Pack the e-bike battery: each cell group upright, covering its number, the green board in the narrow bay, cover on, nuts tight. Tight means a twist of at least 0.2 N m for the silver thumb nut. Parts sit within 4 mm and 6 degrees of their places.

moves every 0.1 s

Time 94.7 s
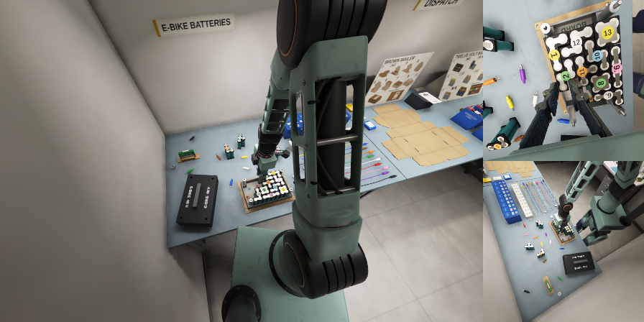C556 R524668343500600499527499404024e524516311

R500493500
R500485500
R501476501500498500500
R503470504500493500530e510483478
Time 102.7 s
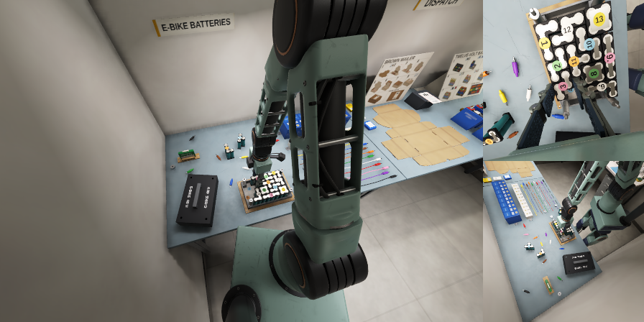C556 R519668339501600499527499404040e523515309

R500501500500500500510
R500501500500500500505
hold
hold
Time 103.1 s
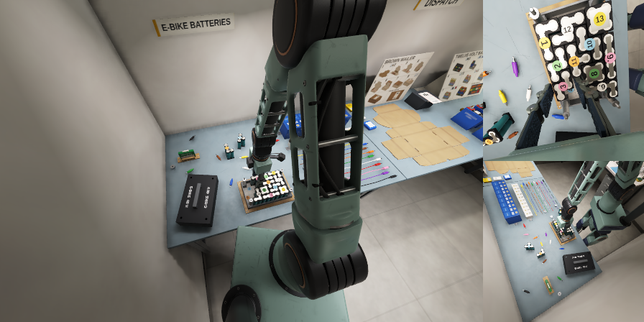C556 R519668339501600499527499404045e523515310

hold
hold
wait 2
R500492500
R500483501
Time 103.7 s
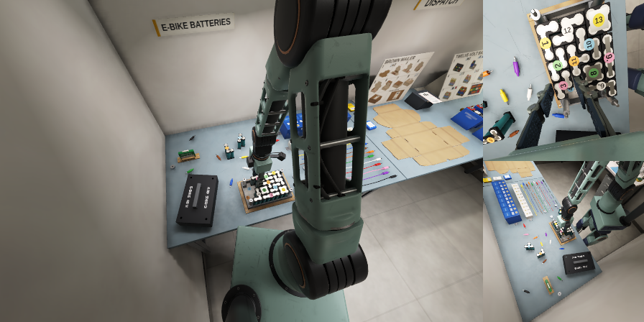C556 R519666339501600499527499404045e523515308

R499473503500498500500e508484480
R498469508500494500509
R494475524500487500500
R489485541499479500500
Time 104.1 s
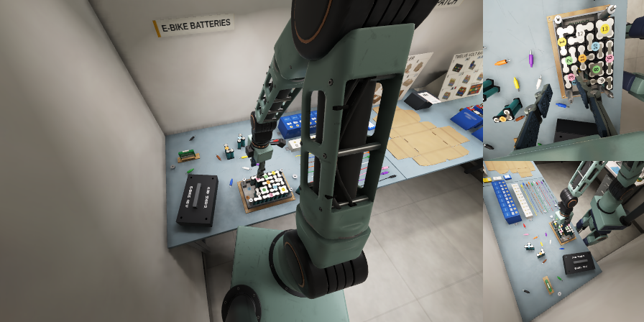C556 R517655347501600500541499409054e526509302

R485495554499472500500
R485500560500468500500
R484501561501466500500
R483501562501465501500
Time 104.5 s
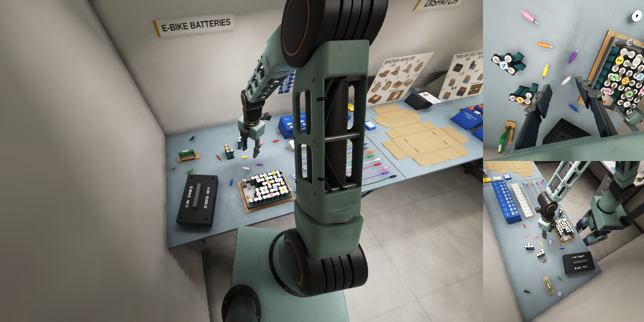C556 R510654372501600499579499439054e527518314

R484501561501467501500
R485501560501470501500
R486502553501475501500
R487504546501480500500
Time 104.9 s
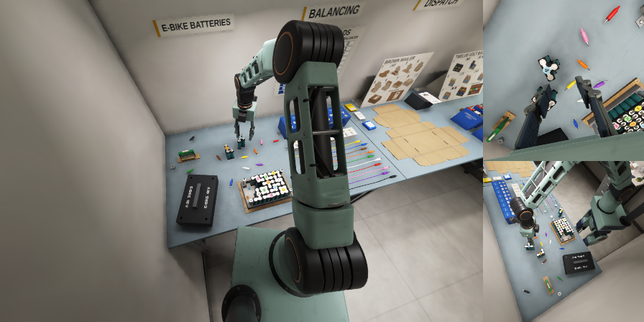C556 R504655396500600498597499477054e528533328

R490509535502487500500
R493514525502493501500
R496515514
R498513505
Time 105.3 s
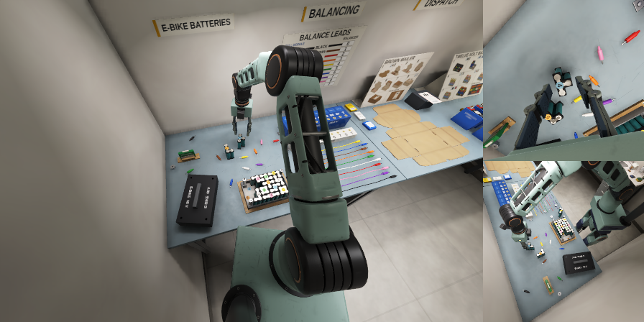C556 R501661406500600499599500487054e526545335

R499507501501500500500
hold
hold
hold
hold
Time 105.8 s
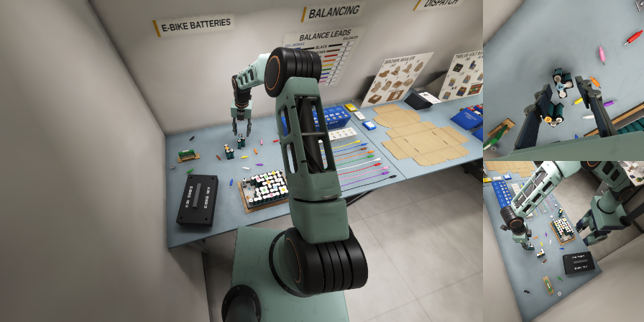C556 R501662406500600500599500487054e526545335

R500504499
R500508499
R500513499
R500516499
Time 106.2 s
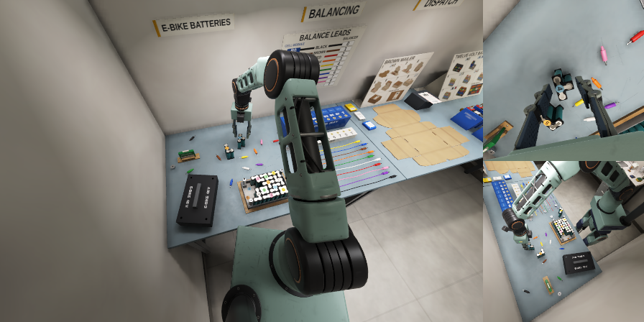C556 R501666405500600500599500487054e526547336

R500514499
R500508500
R500503500
hold
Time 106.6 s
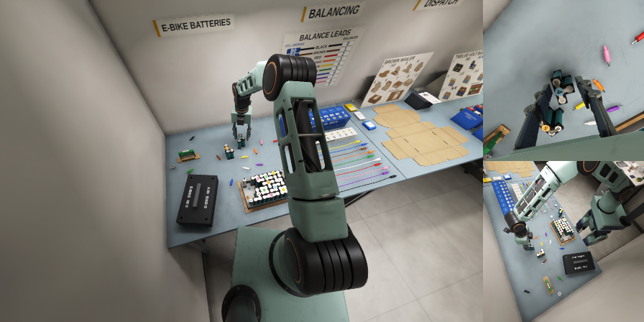C556 R501669405500600500599500487054e525549337

hold
R500500500500499500474
hold
R500500500500500500500
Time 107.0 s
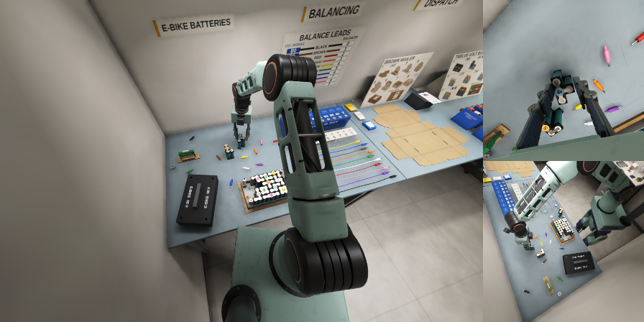C556 R501669405500600500599500487044e526549337

hold
hold
hold
hold
hold
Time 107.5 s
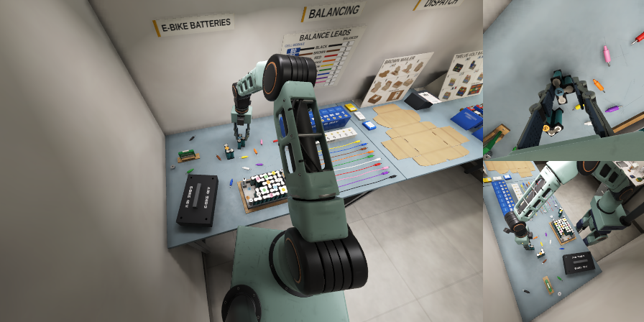C556 R501669405500600500599500487040e526549337

R500493500
R500485500
R500471500
R500461500
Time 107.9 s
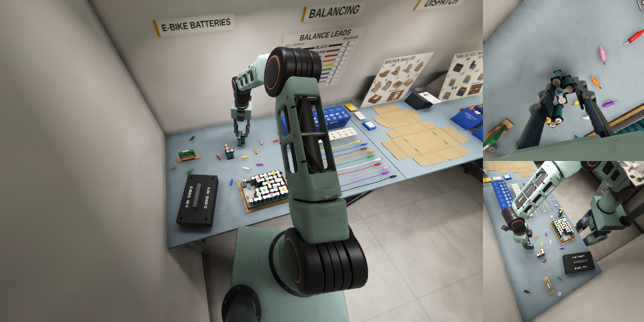C556 R501660405500600500599500487039e526545335

R501457499
R501460496500499500500
R501470485499493500500e509477485
R502480472499485500500e513474482
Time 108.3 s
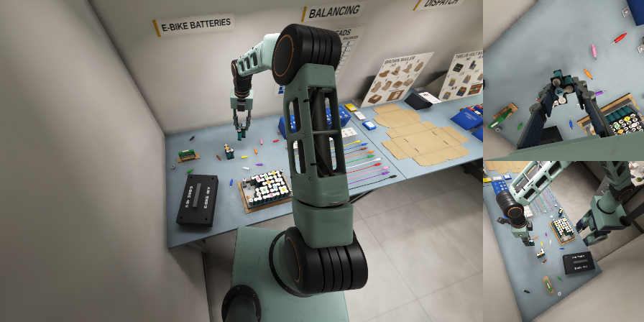C556 R502645401500600500600500495039e528535329

R505489461500473500500
R505495453500463500500
R505499452499459500500
R505500455499458499500
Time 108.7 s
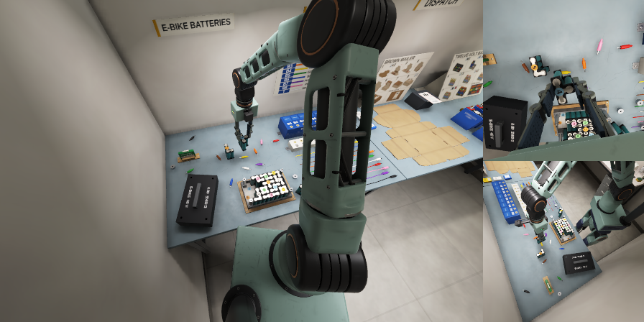C556 R504643381500600501588500548039e535522319

R505500457499458499500
R504499458499458500500
R504499458499458500500
R504499458499458500500
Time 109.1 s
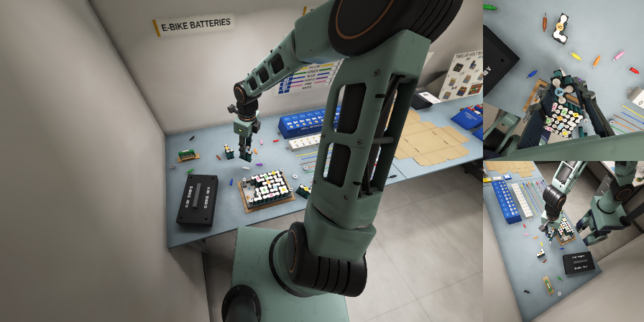C556 R506643362500600501542499591039e541514310

R504500457499459500500
R505500455499460500500
R504500459499466500500e511490482
R504501464499473499500e509492485
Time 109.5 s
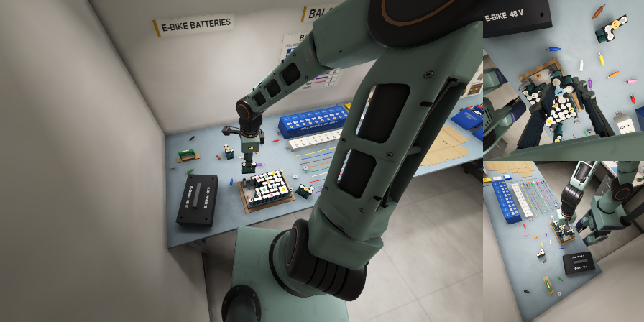C556 R507644344499600501488499599039e546509300

R503504472499481500500e504495491
R502507480499488500500e501498496
R501509488
R500510493499499500500
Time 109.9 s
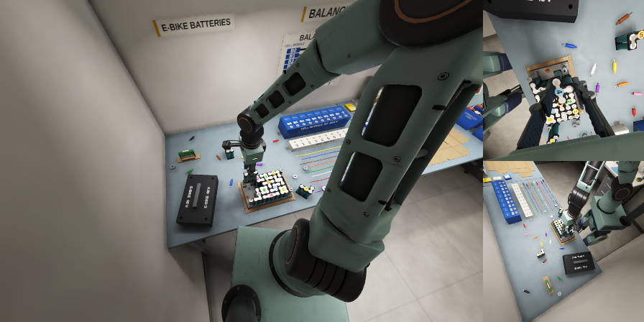C556 R508647336499600500473500596039e547507298

hold
R500501500
hold
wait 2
R500503499501500500500
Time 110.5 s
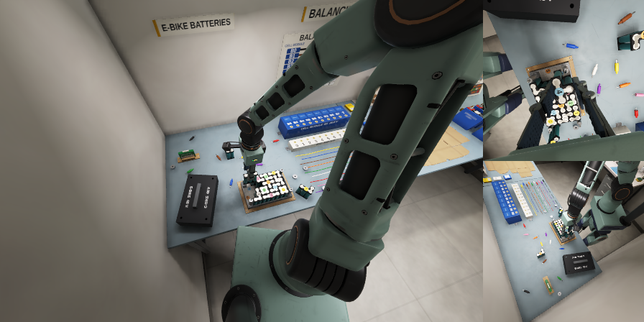C556 R508648336499600499473500596039e547508299

R500508498
R500512498
R500514500
R500517500
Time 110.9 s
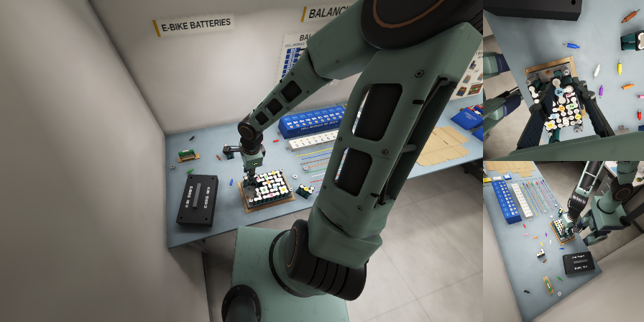C556 R508653335499600500472500596039e545510303

R501518500
R501516500
R500513500
R500511501
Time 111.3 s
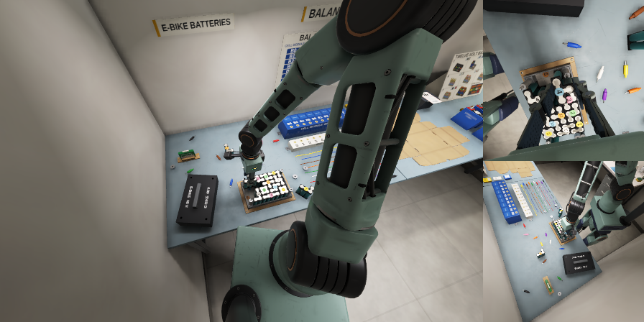C556 R508660335499600500473500596039e543514309

R500510500
R500511501
R499512500
R499510500
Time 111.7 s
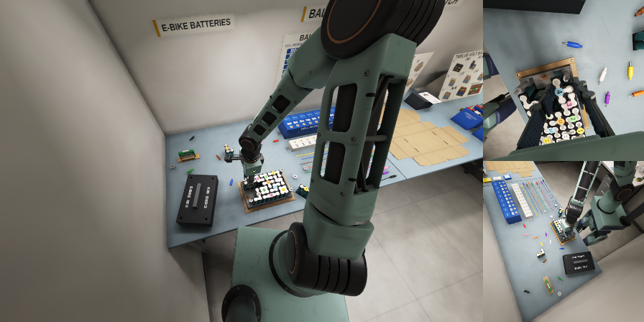C556 R508666336499600500473500596039e540517313

R500506500
hold
R500500500
hold
R500500500
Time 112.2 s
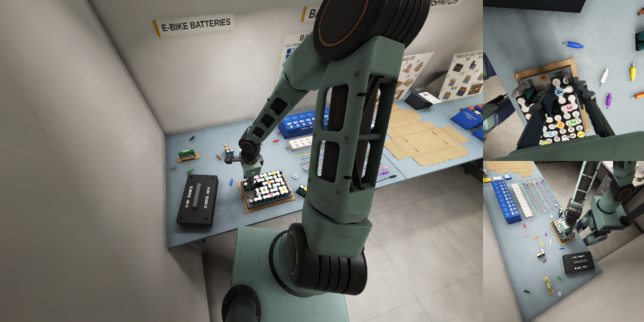C556 R508667336499600500473500596039e539518314

R500500500500500500510
R500500500500500500505
hold
hold
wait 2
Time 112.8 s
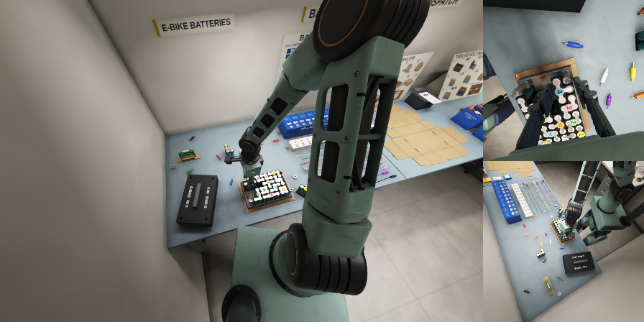C556 R508668336499600500473500596045e539518314

R500493500
R500484500
R499475502500503500500
R496470507500509500489
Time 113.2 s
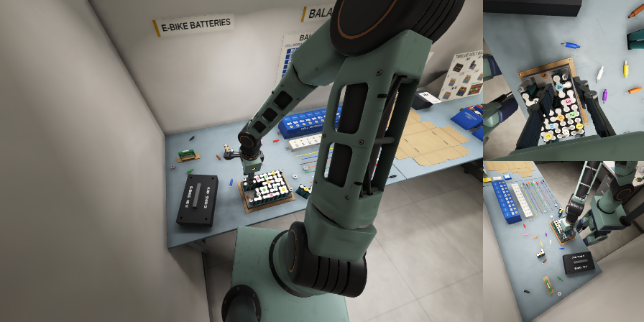C556 R508659337499600501476499597045e542514310

R490475519500520500500
R483486531500530500500
R478495541499538500500
R476500545499542500500
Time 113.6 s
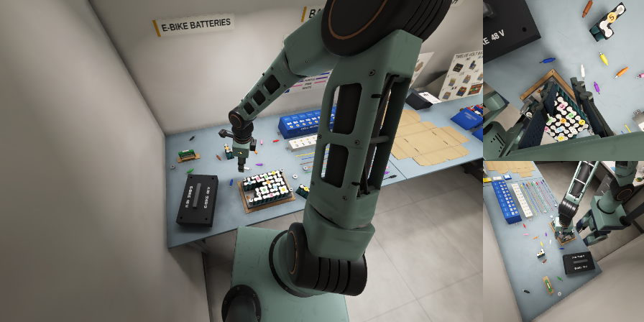C556 R500654351500600500523500597034e539514310

R476501546500543500500
R476501545501544500500
R476501545501542500500
R477501544501540500500
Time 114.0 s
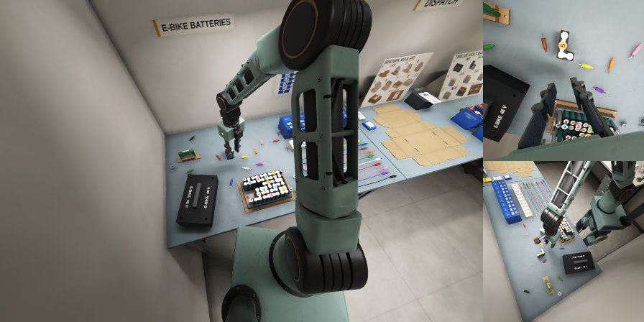C556 R490654371500600499577500563034e528523319

R479502540501535500500
R481504536501528500500
R485509528501518501500
R490514520501509501500
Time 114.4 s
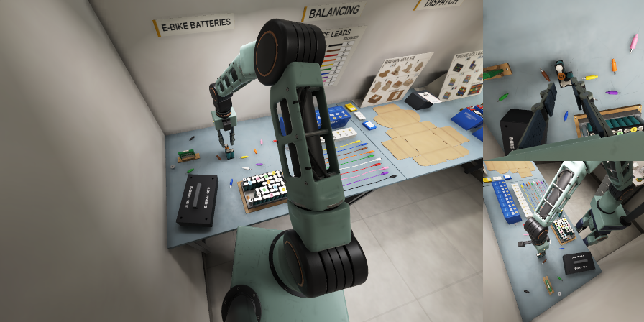C556 R483657385500600499595500531034e520532326

R495515511501504500500
R498513504
R500507501
hold
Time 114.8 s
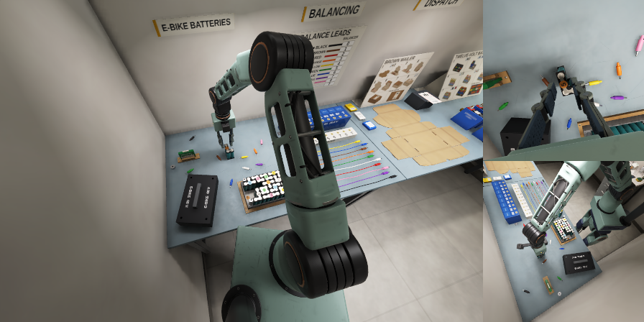C556 R482662387501600500596500529034e518537329

hold
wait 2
R499504500
R499509500e503506505
R499514500500499500500e502509506
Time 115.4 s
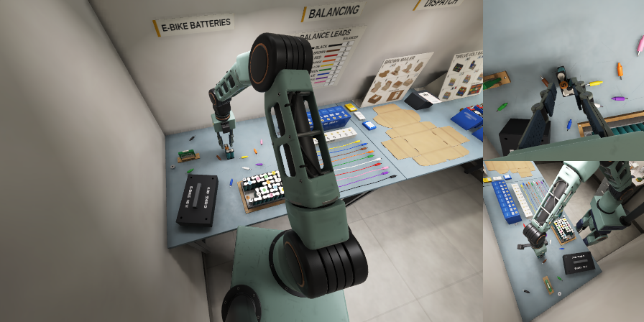C556 R481664387501600500595500530034e518538330

R500515501e499509505
R499513500
R499508500
R500503500
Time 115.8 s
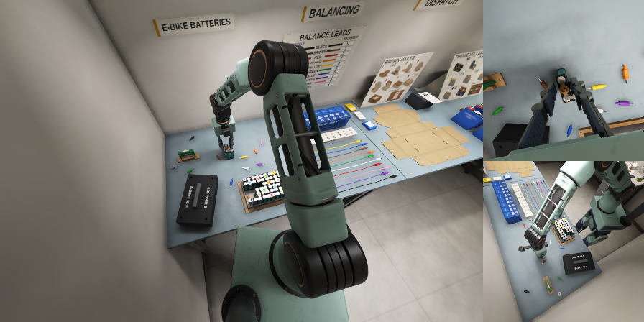C556 R481669387500600500595500530034e517541331

R500501500
R500500500500500500475
hold
hold
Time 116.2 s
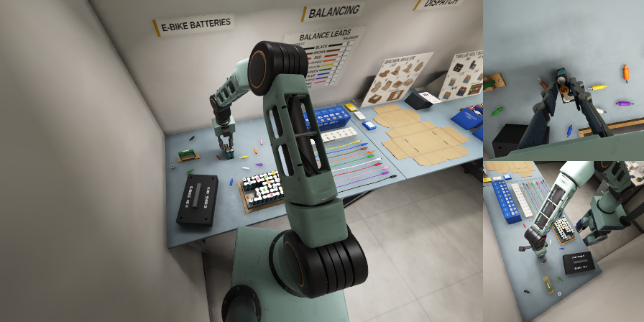C556 R481669387500600500595500530025e517541331

hold
hold
hold
hold
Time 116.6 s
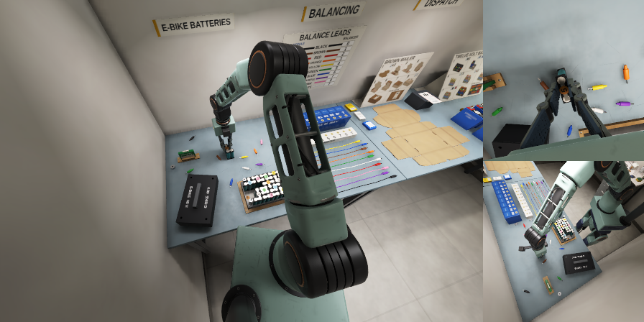C556 R481669387500600500595500530019e517541331

hold
R500493500
R500484500
R500470500
R500459500
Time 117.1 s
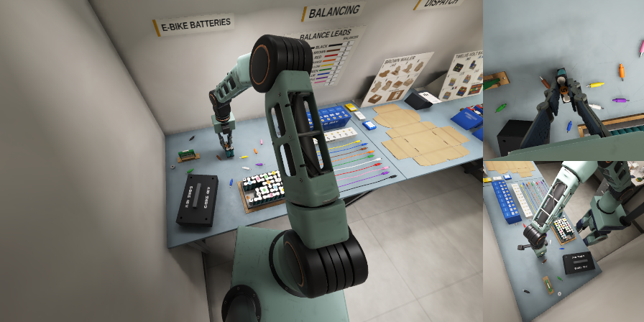C556 R481662387500600500595500530019e518537329

R501456498
R503461494
R508471480
R515480465500501500500
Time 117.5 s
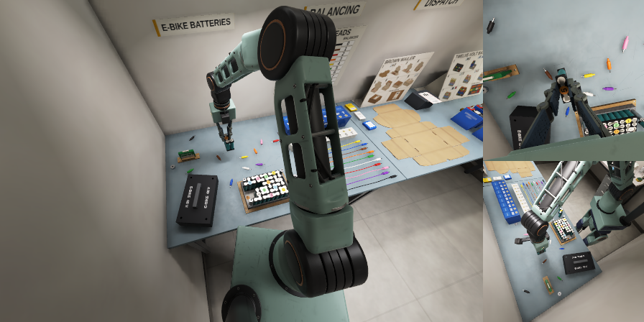C556 R483646383500600500595500531019e522526321

R521490452
R523496445499501500500
R524500443
R524500442
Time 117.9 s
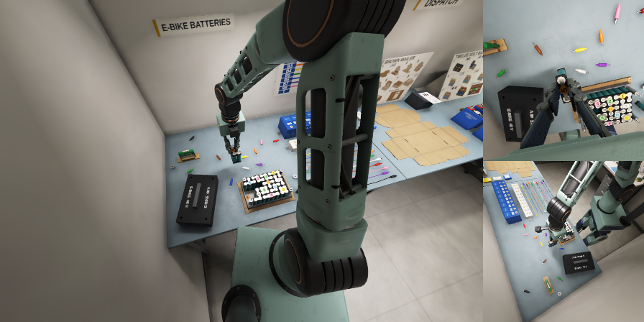C556 R491644363500600501596500529019e527513307

R524500442499501500500
R524500444
R522500448498501499500
R519500454
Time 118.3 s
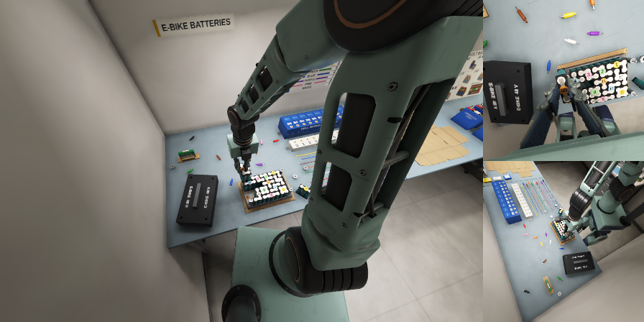C556 R503644336500600501596500528019e531503291

R515504464
R511507475499500500500
R506510486
R503510493
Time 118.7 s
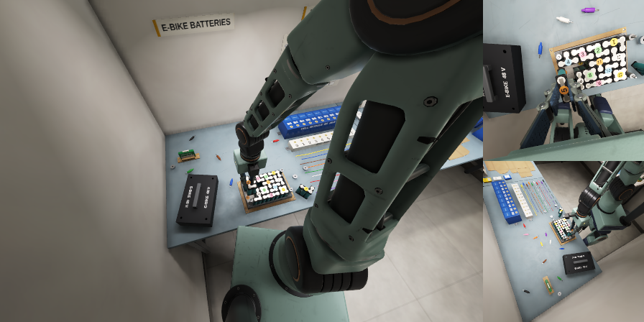C556 R507646324500600500596500527019e532501285

hold
R500501500
hold
hold
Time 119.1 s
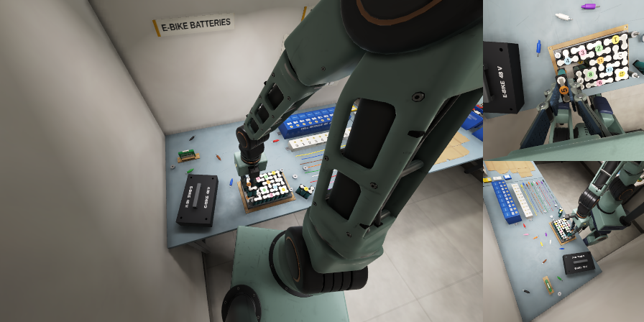C556 R508648323500600500596500527019e531502287

hold
R500502500
R500505501
R500507501
R501508501
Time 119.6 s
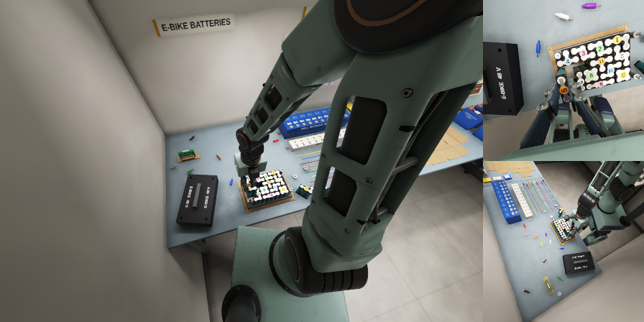C556 R508650323500600500596500527019e531503289

R501509500
R500510500
R500513500
R500517500
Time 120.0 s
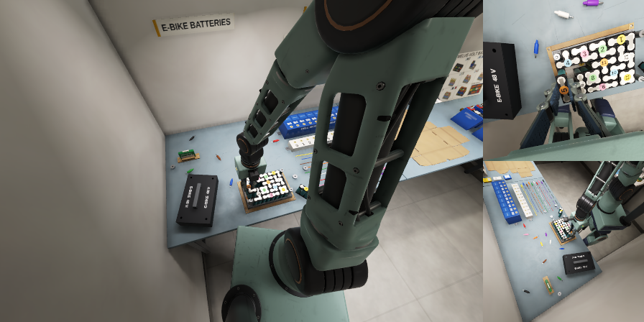C556 R508655324500600500596500527019e529505294

R500517500
R500514500
R500511500
R500510500
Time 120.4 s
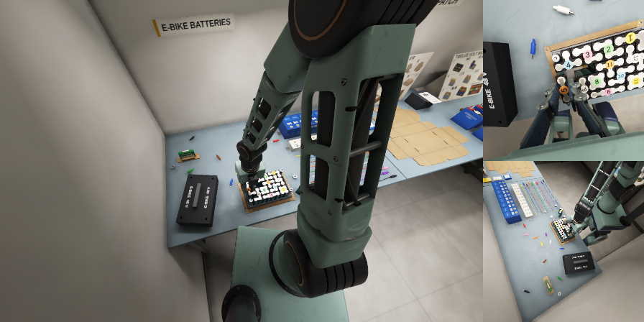C556 R508662324500600500596500527019e525509301

R500511500
R499512499
R499510499
R500507500
